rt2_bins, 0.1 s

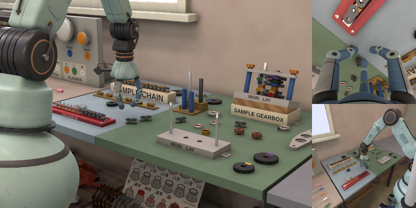R 427 119 59, 1 3 -100, 96 28 2, 33, tips 0 -25 147, 21 12 147, -21 12 147. Base. Camera -628 -909 480, 73 62 -28, 64 -77 -1

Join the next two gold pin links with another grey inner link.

0 134 119 127 127 128 156 196 128 128 128 128 128 128 128 128 128 128 128 128
